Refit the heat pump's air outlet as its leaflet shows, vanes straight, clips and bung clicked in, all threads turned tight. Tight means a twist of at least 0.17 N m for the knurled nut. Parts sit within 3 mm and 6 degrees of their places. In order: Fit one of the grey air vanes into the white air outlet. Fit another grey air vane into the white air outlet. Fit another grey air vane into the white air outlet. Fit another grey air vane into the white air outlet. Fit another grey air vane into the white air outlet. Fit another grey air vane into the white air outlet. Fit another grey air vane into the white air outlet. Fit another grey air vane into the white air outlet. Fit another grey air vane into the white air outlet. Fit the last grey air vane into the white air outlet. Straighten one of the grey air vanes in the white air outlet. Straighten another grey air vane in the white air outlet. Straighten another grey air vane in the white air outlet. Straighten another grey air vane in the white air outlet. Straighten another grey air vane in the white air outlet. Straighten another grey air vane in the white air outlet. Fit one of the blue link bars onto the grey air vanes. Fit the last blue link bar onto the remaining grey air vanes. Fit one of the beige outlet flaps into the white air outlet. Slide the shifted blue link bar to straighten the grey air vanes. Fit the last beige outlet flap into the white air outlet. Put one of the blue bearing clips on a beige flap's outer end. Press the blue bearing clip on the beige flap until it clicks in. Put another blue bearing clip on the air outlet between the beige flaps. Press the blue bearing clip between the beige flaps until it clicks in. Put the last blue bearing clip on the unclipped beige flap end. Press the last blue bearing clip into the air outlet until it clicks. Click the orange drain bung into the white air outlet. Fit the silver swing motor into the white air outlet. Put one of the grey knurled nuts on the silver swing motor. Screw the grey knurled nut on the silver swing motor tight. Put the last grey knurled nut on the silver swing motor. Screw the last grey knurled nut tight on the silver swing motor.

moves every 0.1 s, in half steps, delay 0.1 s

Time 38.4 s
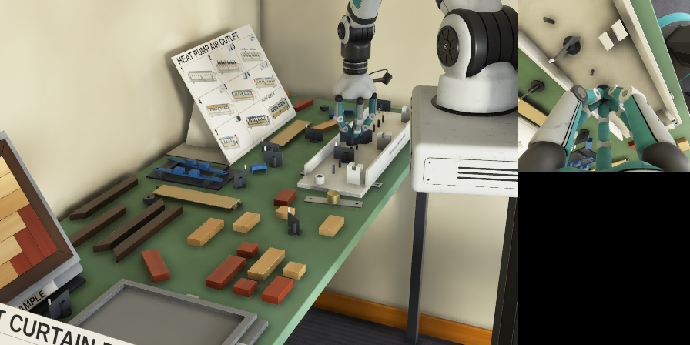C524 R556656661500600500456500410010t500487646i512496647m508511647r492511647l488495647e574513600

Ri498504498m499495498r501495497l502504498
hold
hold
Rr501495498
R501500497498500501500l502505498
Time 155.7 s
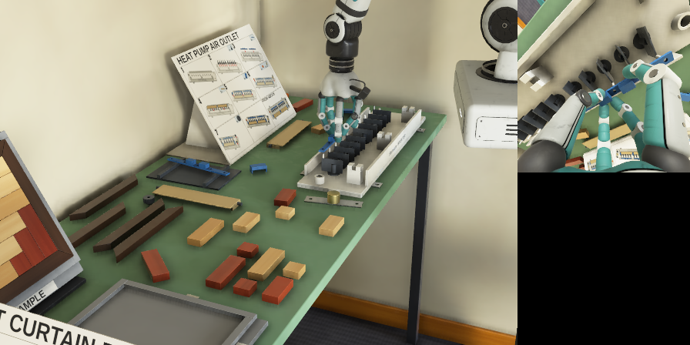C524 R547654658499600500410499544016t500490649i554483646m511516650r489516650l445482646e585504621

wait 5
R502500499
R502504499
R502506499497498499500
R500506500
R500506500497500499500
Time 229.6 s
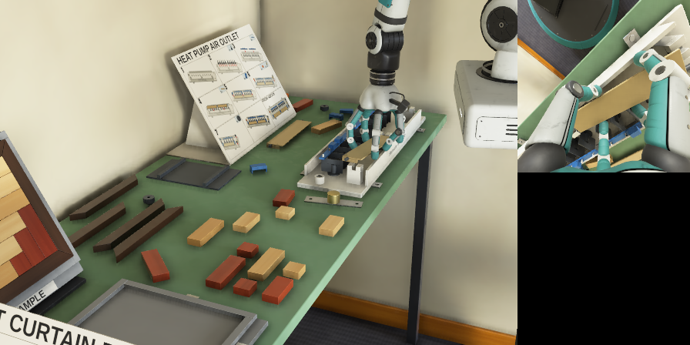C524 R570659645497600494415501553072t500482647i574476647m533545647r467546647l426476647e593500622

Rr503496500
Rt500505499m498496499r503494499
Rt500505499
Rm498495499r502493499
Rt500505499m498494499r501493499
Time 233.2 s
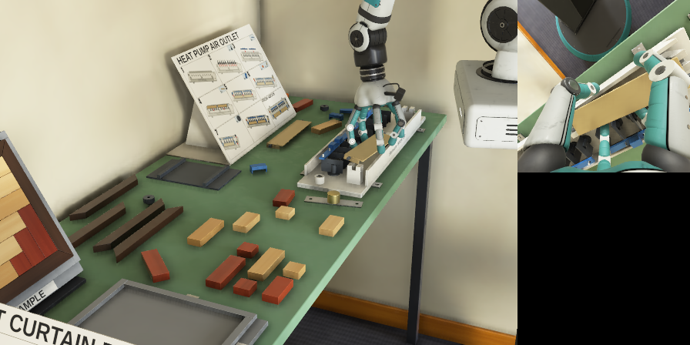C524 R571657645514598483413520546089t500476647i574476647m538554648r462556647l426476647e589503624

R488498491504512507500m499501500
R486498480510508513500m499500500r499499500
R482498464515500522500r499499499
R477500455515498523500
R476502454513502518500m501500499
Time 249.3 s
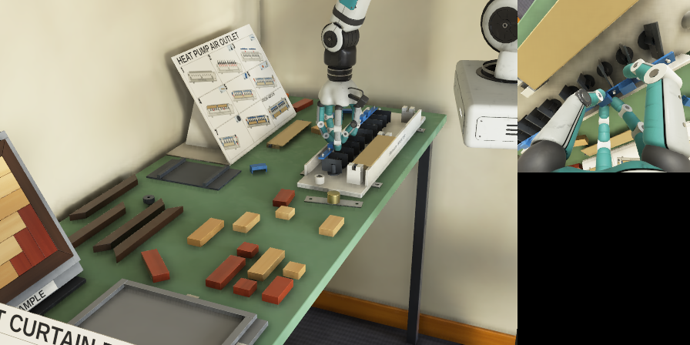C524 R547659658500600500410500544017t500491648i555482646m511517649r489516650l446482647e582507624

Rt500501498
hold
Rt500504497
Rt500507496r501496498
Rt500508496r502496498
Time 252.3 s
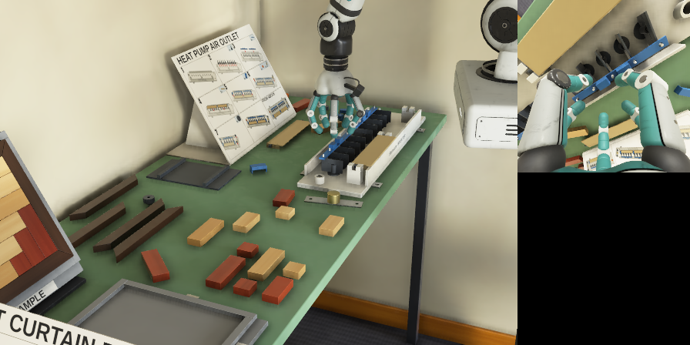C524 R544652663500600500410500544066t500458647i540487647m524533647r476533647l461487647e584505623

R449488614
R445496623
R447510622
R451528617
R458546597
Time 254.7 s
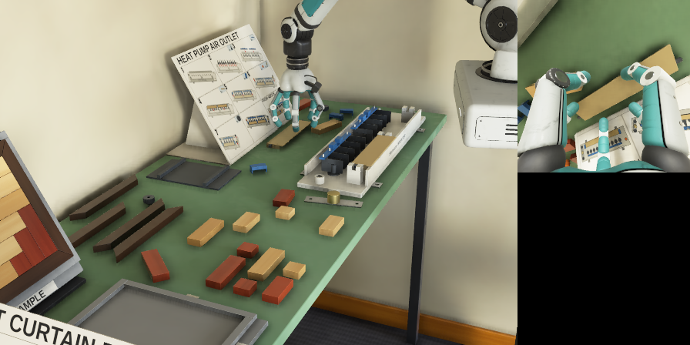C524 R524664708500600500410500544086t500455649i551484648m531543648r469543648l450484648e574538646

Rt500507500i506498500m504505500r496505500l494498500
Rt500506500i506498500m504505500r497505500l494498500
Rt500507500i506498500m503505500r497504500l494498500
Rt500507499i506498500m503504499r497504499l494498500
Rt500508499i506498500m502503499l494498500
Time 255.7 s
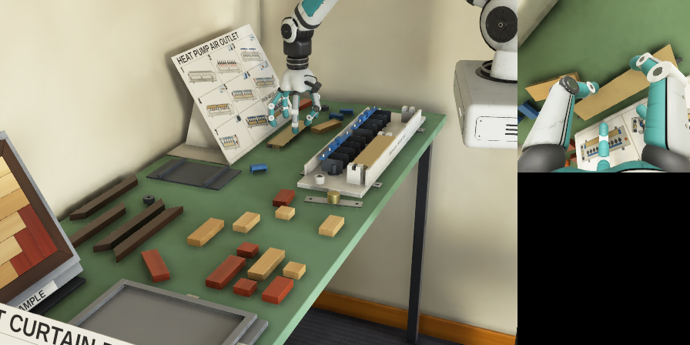C524 R524664708500600500410500544090t500475646i569478647m539554647r461554647l431478647e574538646

Ri504499500l496498500
Ri503499500l497499500
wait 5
R501502497
R500506496
R500512496
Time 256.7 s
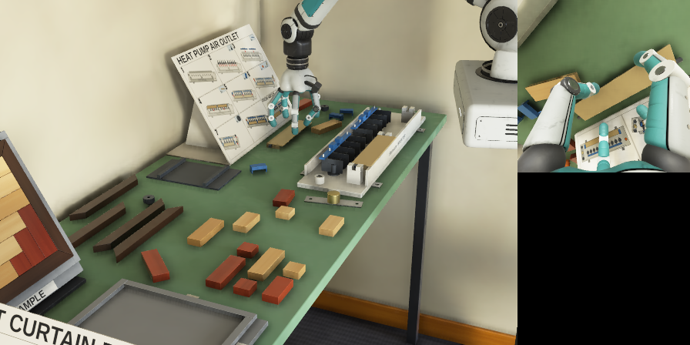C524 R524665708500600500410500544089t500476646i574476647m539554647r461554647l427476647e573538646

R501516497
R502518499
R502516499
R501514497
R501510497
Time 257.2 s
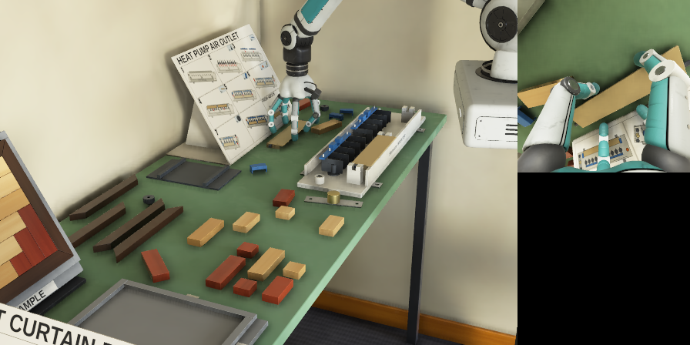C524 R524670708500600500410500544089t500476646i574476647m539554647r461554647l427476647e572541647

hold
R502498499
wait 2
Rt500504501m496494501r504494501
hold
Rt500504500r504494500
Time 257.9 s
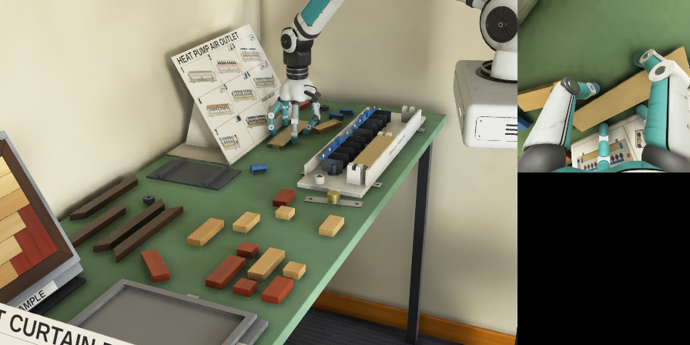C524 R524671708500600500410500544085t500478647i574476647m538552647r462552647l427476647e572542647

Rt500504500m496494500r504495500
Rt500504500m496495500r503495500
Rt500504500r503496500
Rt500504500m498497499r502497499
Rt500504500
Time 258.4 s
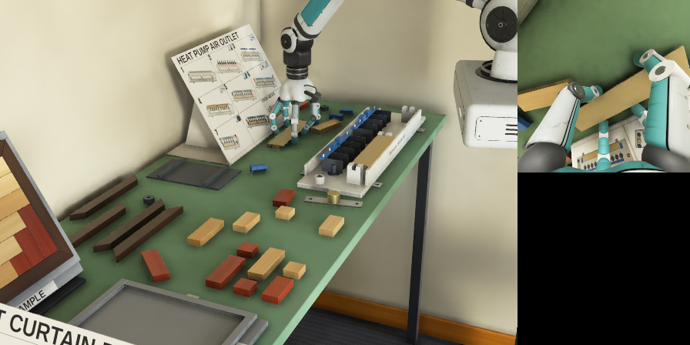C524 R523671708500600500410500544070t500483647i574476647m533546648r467545648l427476647e572542647

Rt500505499m498497499r502497499
Rt500505499m498496499r503496499
Rt500505499m497495499r504495499
Rm497494499r503494499
Rt500506499
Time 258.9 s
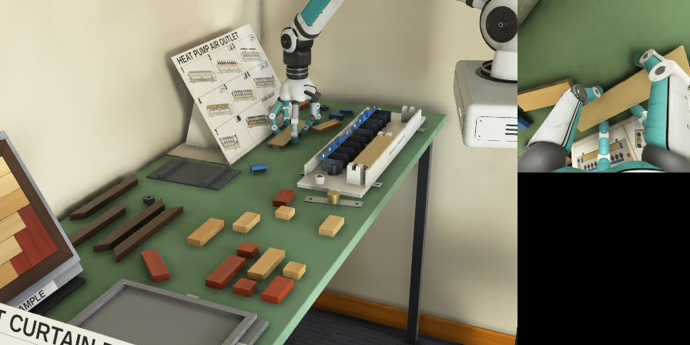C524 R523671708500600500410500544067t500484649i574476647m532544646r468544646l427476647e572542647

R503494498
R505484497
R522460494
R543436492499500498500
R578422488498500497500
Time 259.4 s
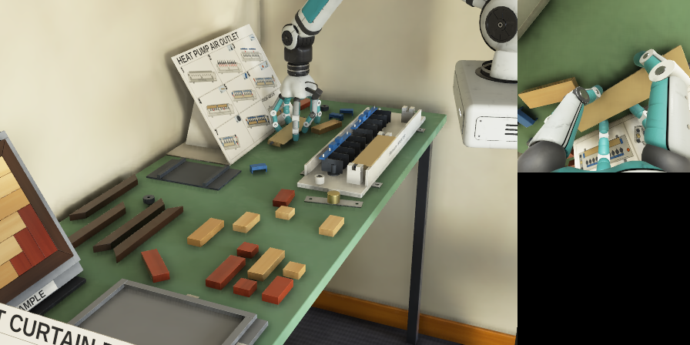C524 R526665707500600500410500544067t500484651i574476647m532544646r468544646l427476647e576534646

R606422484496500493500
R622440480495500491500
R626464479495500491500
R631484479495500491500
R631494479497500490500
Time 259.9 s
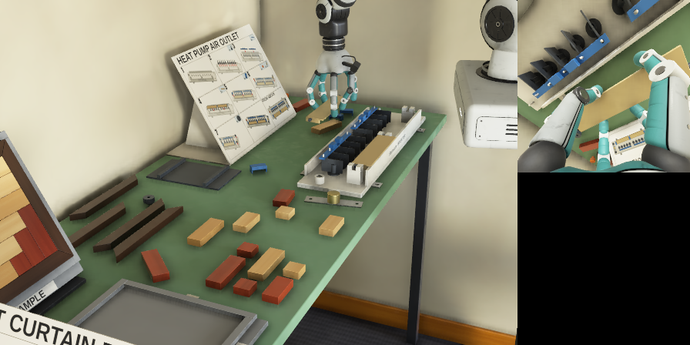C524 R553651703505600497410506544067t500484651i574476647m532544646r468544646l427476647e588518642

R631498479496500489500
R629498480494500490500
R618498482495500491500
R603500483498500492500
R571506488
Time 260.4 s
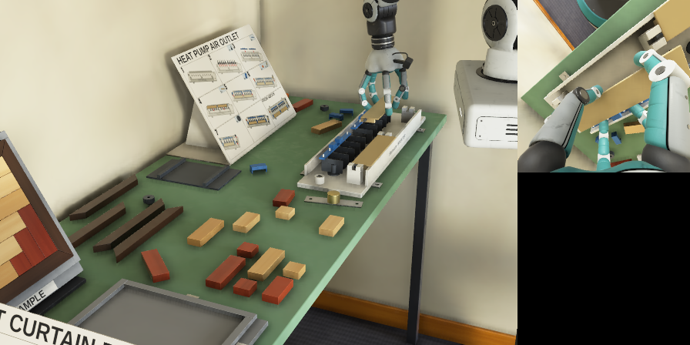C524 R587650698513599493411514543067t500484651i574476647m532544646r468544646l427476647e602510641

R539510492498500497500
R516512496
R503512498
hold
hold
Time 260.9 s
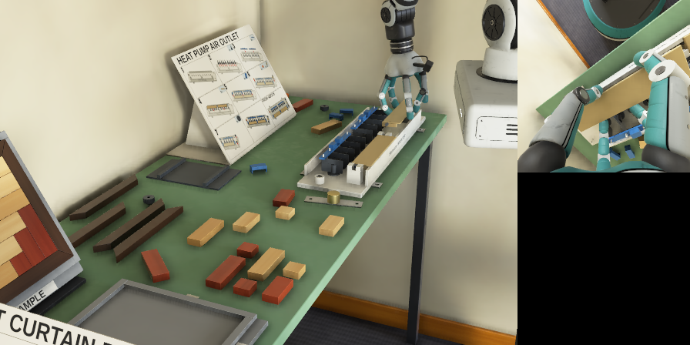C524 R597653696515599492411517543067t500484651i574476647m532544646r468544646l427476647e606510642

R501498497
hold
hold
R499502498501500497500
R499506498500500496500
R496506497497500495500
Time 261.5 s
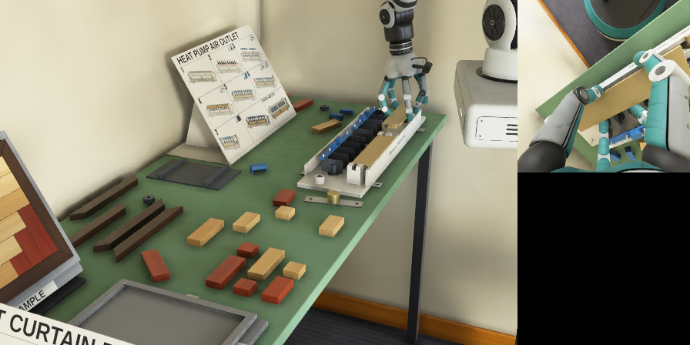C524 R597654696517598492412518543067t500484651i574476647m532544646r468544646l427476647e606511643

R497504499498500497500
hold
R501500497
hold
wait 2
R502502499499500498500
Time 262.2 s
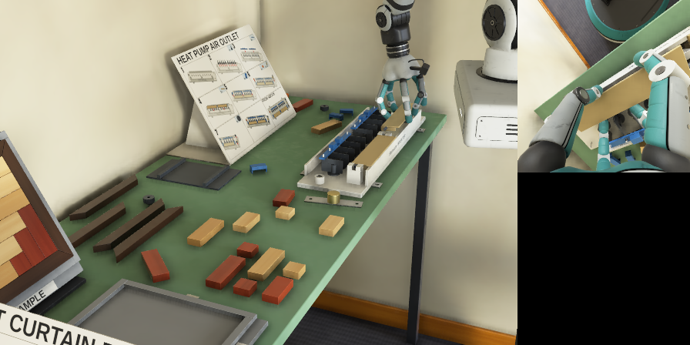C524 R596655696519598491412521543067t500484651i574476647m532544646r468544646l427476647e604512644

R502506499
R501506497
R501506497
R502506499
R500508500
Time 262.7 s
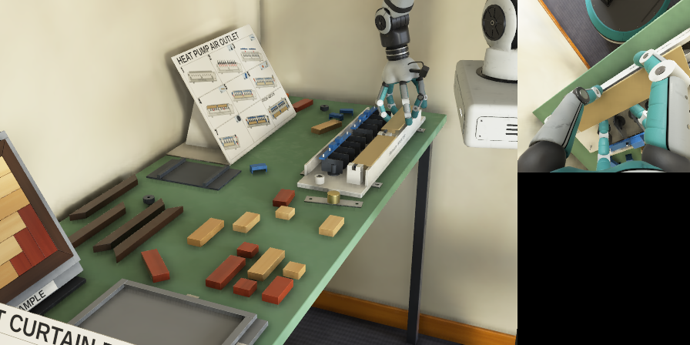C524 R597657696520598491412522543067t500484651i574476647m532544646r468544646l427476647e604513645

R500506500
R501506497
R501504497
R501504497
hold
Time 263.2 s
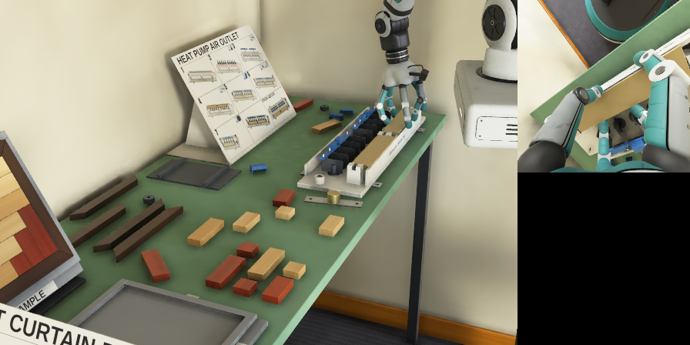C524 R596659696520598491412522543067t500484651i574476647m532544646r468544646l427476647e603515646

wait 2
Rt500496500m504505500r496505500
hold
Rm504505500r496505500
Rt500496500m504506500r496506500
Rt500496500m504505500r496505500
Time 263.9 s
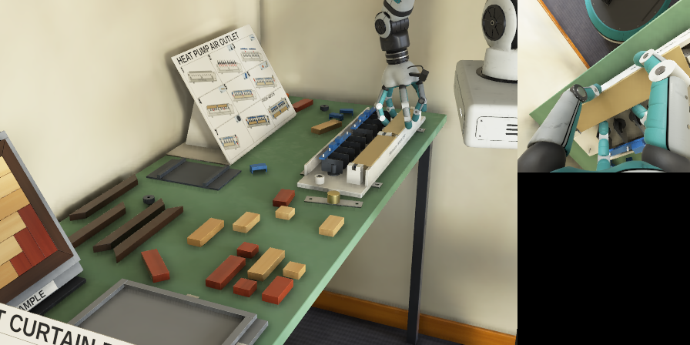C524 R597659696520598491412522543077t500480651i574476647m535549646r465549646l427476647e603515646

Rm503504500r497504500
Rt500497499m502503500r498503500
Rt500497499
Rt500497499
Rt500497499r499501500
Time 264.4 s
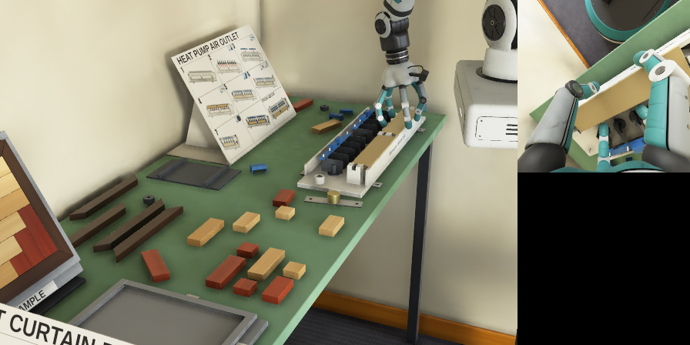C524 R597659696520598491412522543089t500475650i574476647m539554646r461554646l427476647e603515646

Rt500499499
Rt500501498
Rt500489499i499500500m499498500r501498500l501500500
R502490499t500481498i495501500m497495500r504495500l504501500
R500478500t500483499i492502500m495493500r506492500l508502500
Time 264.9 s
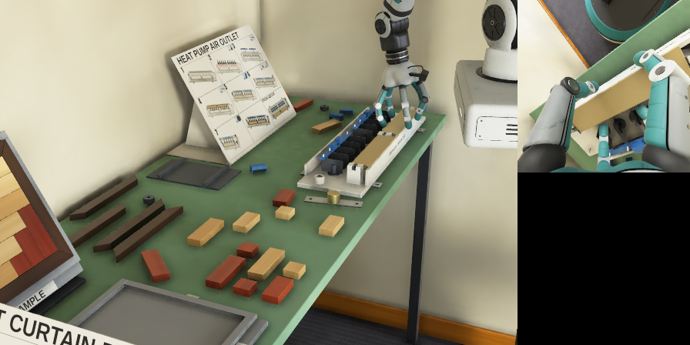C524 R597659696520598491412522543092t500472648i574476647m539554646r461554646l427476647e603515646

R495462507500498500500i490503500m493491500r507491500l510503500
R487452519499496503500i490503500m493491500r507491500l511504500
R470462544501492506500i489504500m493490500r507491500l511504500
R452480570500488509500i489504500m497496500r503496500l511504500
R437492593502484512500i489504500m497496500r503496500l511503500
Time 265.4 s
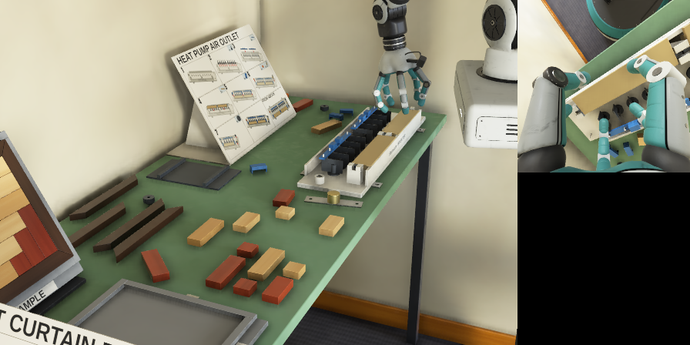C524 R593651702518598492411520540083t500455647i560480647m530542646r470542646l440481647e604512644

R431498606503482514500i489504500m498497500r502496500l511503500
R428500609505480513500i493502500m499500500r500499500l506502500
R428502609505482513500t500504499m497496499r503496499l503501499
R430514604506482515500t500499500i499500500m499499500r501499500l501501500
R437530595507482512500t500499500i496501500l504501500
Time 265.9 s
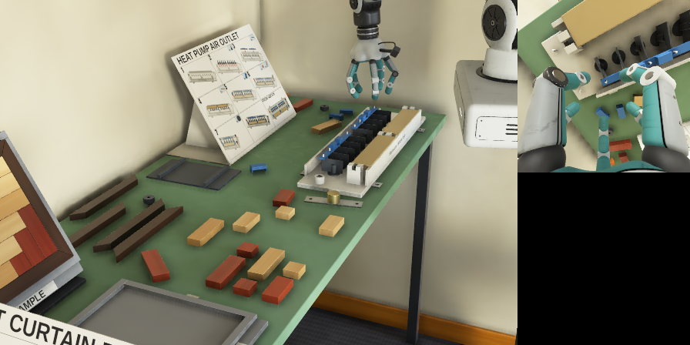C524 R573650733507600496403507524074t500456646i547485647m527537646r473537646l453485646e597533657

R453548572508488509500
R469558547504492507500l503501500
R486546524503496505500
R497528506
R502510499503500501500
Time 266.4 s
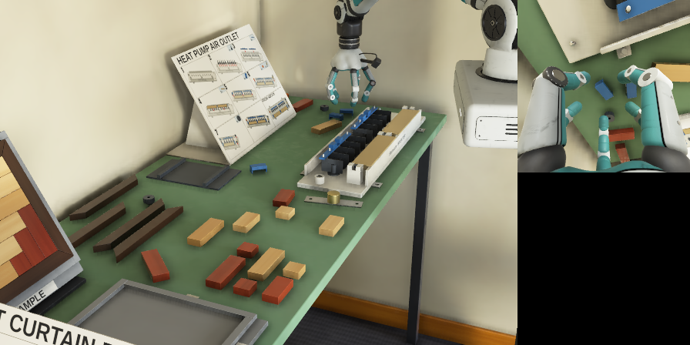C524 R563662747501600499401501515075t500455646i544486647m527537646r473537646l456486647e594552663

hold
hold
hold
R502500499t500503500i496501500m498497500r502497500l503501500
R503504498t500507500i493502500m496494500r504495500l507502500
R503510496501502502500t500510500i490503500m495492500r506492500l509503500
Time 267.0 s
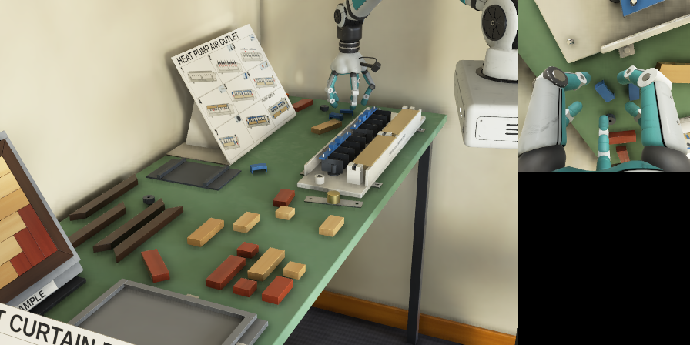C524 R563664748500600500401501515070t500458646i541487647m525535646r475535646l459486647e594553664

R503516496t500511500i489504500m494491500r506491500l511504500
R503520496t500511500i489504500m493491500r507491500l511504500
R502520499t500511500i489504500m493491500r507490500l511504500
R502516499t500511500i489504500m493490500r507490500l511504500
R501510497t500511500i489504500m493490500r507490500l512504500
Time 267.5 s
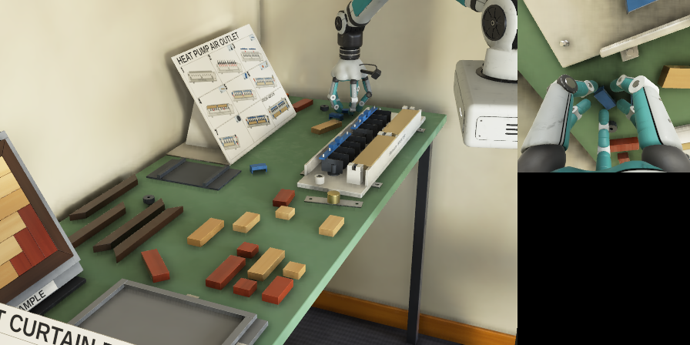C524 R563670748500600500401500516037t500475647i525492647m516522647r484522647l474492647e594556664

Rt500511500i488504500m500501500r500501500l512504500
R501502497t500501499i493502499m497498499r503498499l507502499
Rt500502498i496501497m494494496r507494496l503501497
Rt500502497i496501495m491489494r509489494l503501496
Ri497502496m492492495r508492495l502501497
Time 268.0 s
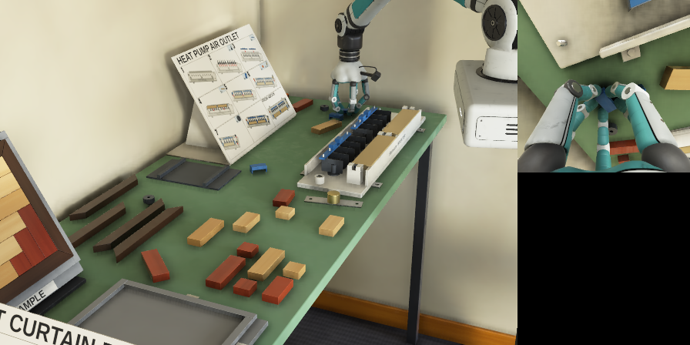C524 R563670747500600500401500516029t500480646i516495646m516518647r485518647l484495645e594557664

Rr508494496
Rt500505498i498501499m492496497r508496497
hold
Ri498500499l501500499
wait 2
R503490496
R506480494m491495496r509495496l501500500
R522456485500504500500
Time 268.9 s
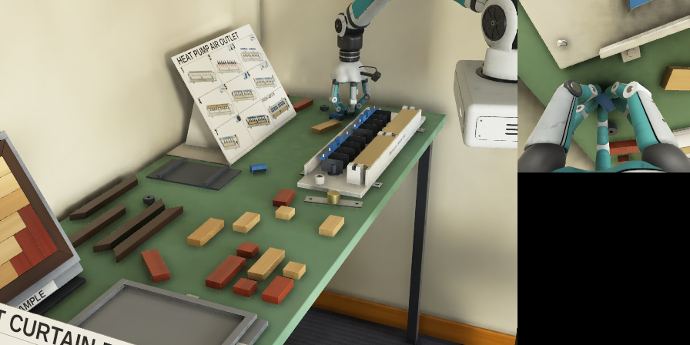C524 R563670747500600500401500516029t500480646i516495645m515518647r485517647l483495644e594556664

R542434472500508500500
R567424453500514500500i499499500
R588428436500518500500
R603448426500522500500
R607470421499524498500
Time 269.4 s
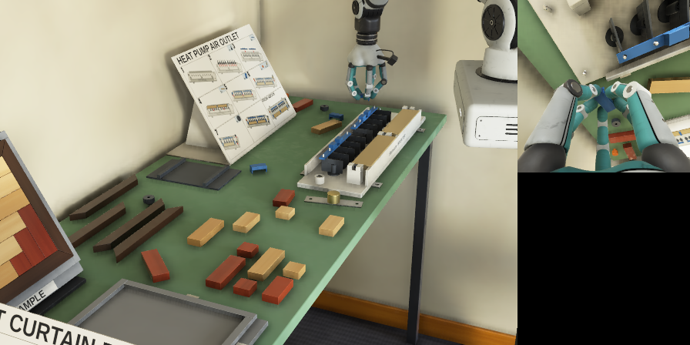C524 R579653736499600501404499527028t500480646i517495645m515518647r485517647l483495645e604527656

R603488426497522499500t500505497m490496496r510495495l501499500
R592496435497518499500
R566504454499514498500
R537508472
R515512487500504500500
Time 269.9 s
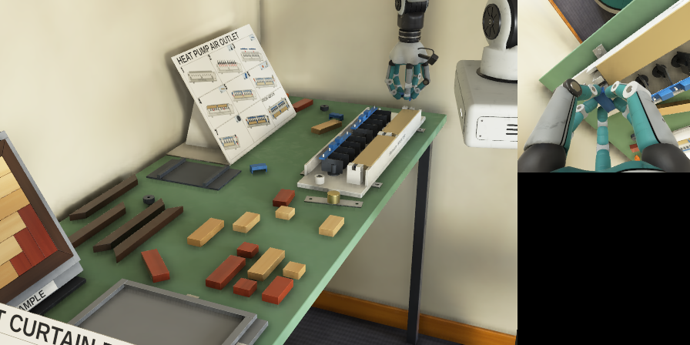C524 R602652720500600501410500543028t500479646i517495645m515518647r485517646l483494645e614516650

R504512495500502500500
hold
hold
R501498497
hold
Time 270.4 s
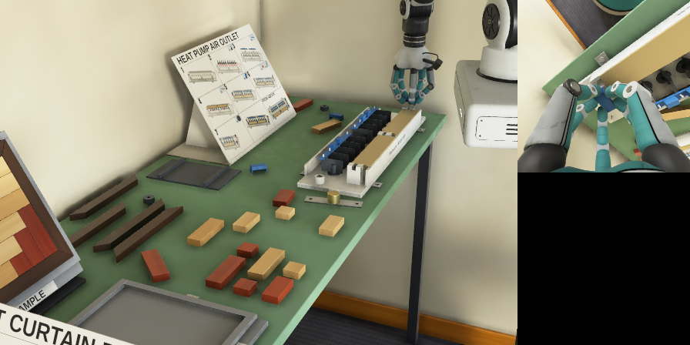C524 R603654719500600500410500544028t500479646i517495645m515518647r485517646l483494645e614517650

hold
R502502499502498508500
R504506500507498517500
R508506498510498522500
R510504494511500524500
R509504495510500517500
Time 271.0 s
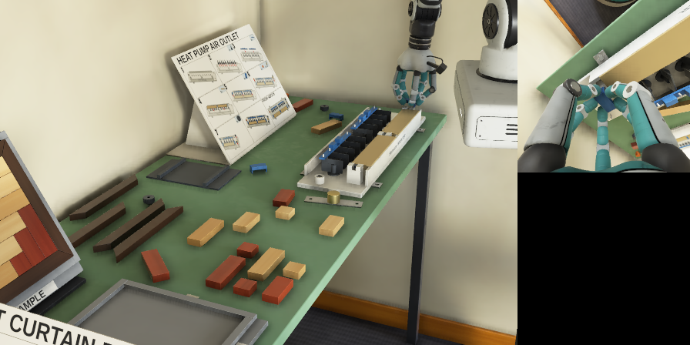C524 R604655719490599504410489543028t500479646i517495645m515518647r485517646l483494645e617516650

R503504498
R501504497502500503500
R499504498
R497502499
R494498501m490495496r510496496l500501500
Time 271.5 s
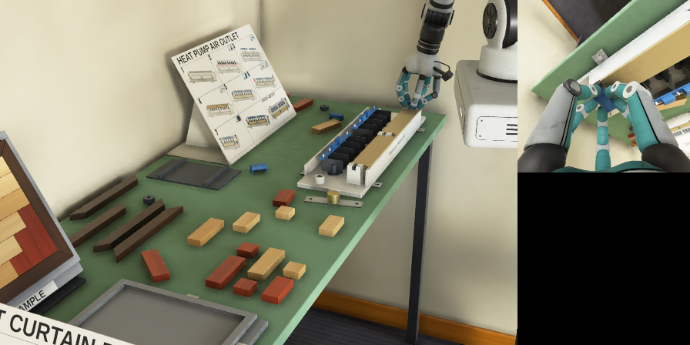C524 R604657719482598509412480542028t500479646i517495645m515518647r485517646l483494645e620516650

R494498501499500498500
R494498501498500497500
R492498502496500489500
R492500502492500482500l503501498
R490502503489500476500
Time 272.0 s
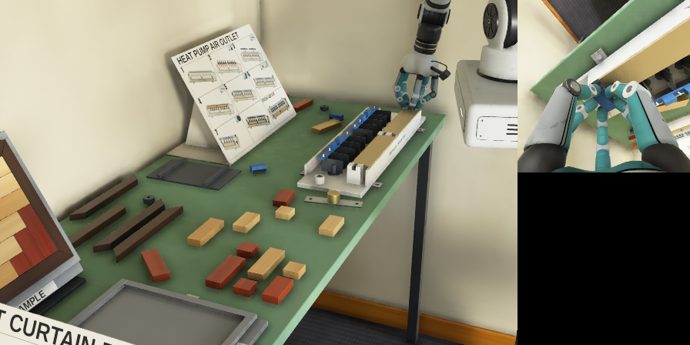C524 R603657720487599506411486543028t500479646i516494645m515517646r485517646l483495645e617517651

R492502502489500476500
R496502500494500485500r510497496l502499499
R499504498
hold
R502502499
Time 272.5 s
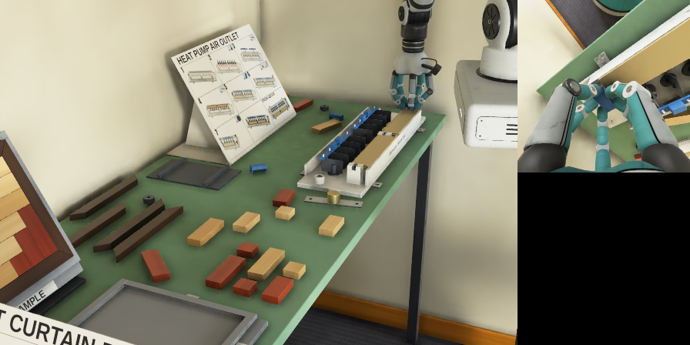C524 R603658720500600500410500543028t500479646i516494645m515517647r485516646l484495644e613520653

hold
hold
R499498498
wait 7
Rt500505498m494497497r506497497
Rt500502499i499500500m497499499r503499499l501500500
Rt500499500i501500500m500501500r500501500l499500500
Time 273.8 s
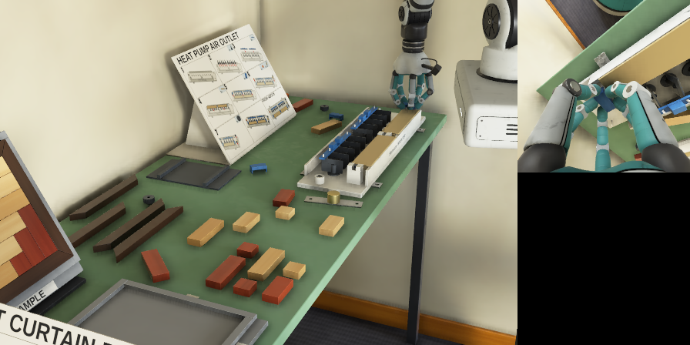C524 R603658720500600500410500543029t500479646i517494645m515517646r484517646l484495645e613519653

Rm500501500r500501500
Rt500499500m500501500r500501500l499499500
Rt500499500i502499500m500501500r500501500l499499500
R501498497t500497500i504499500m501503500r499503500l497499500
Rt500493500i509497501m503508500r497507500l492498501
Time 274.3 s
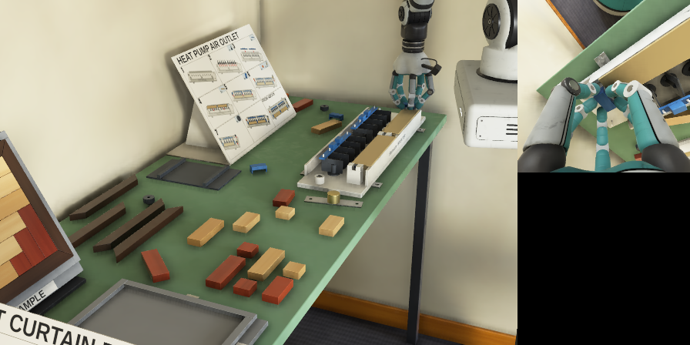C524 R603658720500600500410500543033t500476646i519494645m517518647r483518646l482494645e613519652

Rt500491500i512496501m504511500r495511500l488497501
Ri510497501r497508500l490497501
Rm501504500r499504500l493498501
Rm499500500r501500500
Rm499499500l498499501
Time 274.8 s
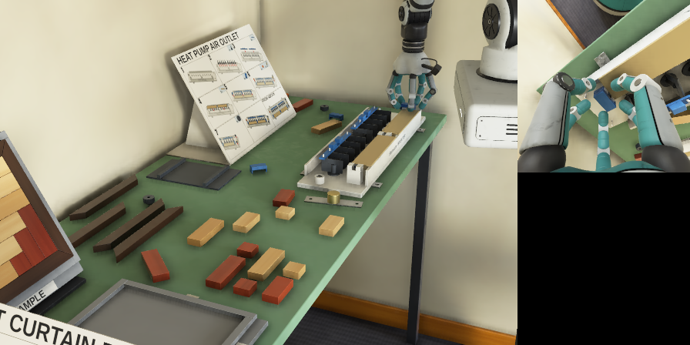C524 R603658720500600500410500543051t500467646i530490646m520527646r480527646l470490646e613519652

R499490498i502500500
R497480499
R490476503
R483480507
R474486510
R468494513
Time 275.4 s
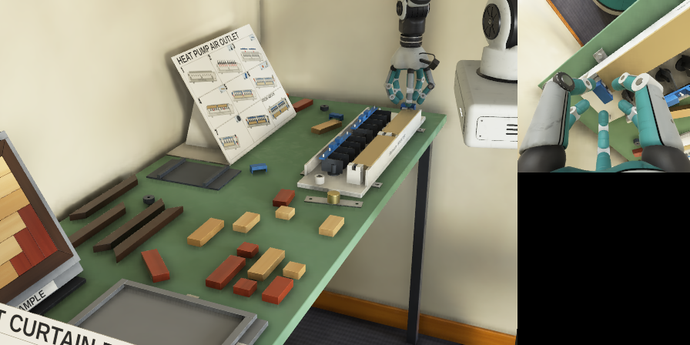C524 R600654721500600500410500543050t500467646i532490646m519527646r480526646l469490647e612518651

R472502511
R479506507
R489506501
R497506499
R502506499
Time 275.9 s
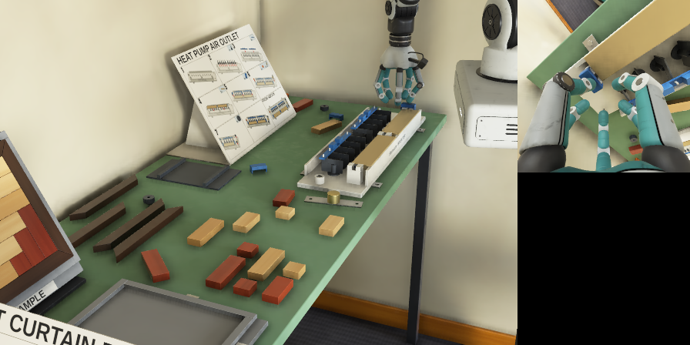C524 R594655723500600500410501543050t500467646i532490646m519527646r480526646l469490647e610520652

R502508499
R502512499t500499501
R499514498
R499518498
R499520498t500498502
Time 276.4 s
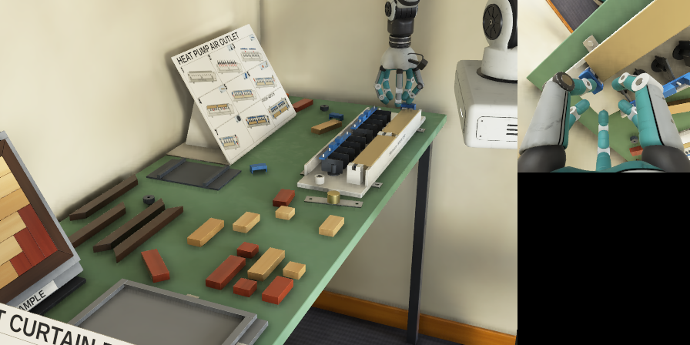C524 R595655723501600499410501543049t500468645i532490646m519527646r480526646l469490647e609521653

hold
hold
R497508499t500494503i502499500m502502500r499503500l497499500
R492498502t500489503i505498500m504505500r496505500l494498500
R473486509502502503500t500485502i508497500m506507500r495508500l491497500
